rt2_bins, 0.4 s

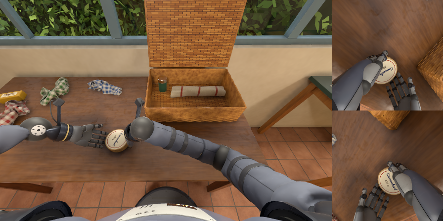R 382 227 107, 9 95 -30, 30 -31 -90, 29, tips 56 104 74, 26 143 97, 4 153 102, -18 145 98, -40 123 85. L 382 244 108, 10 -95 -30, -30 -31 90, 28, tips 56 -104 74, 26 -140 101, 4 -154 101, -18 -145 98, -39 -120 88. Base. Head 0 52. Camera 125 0 594, 62 0 -79, 0 -100 0

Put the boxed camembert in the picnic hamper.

0 128 130 128 128 128 128 176 128 128 128 128 128 128 128 128 128 128 128 128 128 128 128 128 126 127 128 128 128 180 128 128 128 128 128 128 128 128 128 128 127 127 128 128 128 128 128 128 128 128
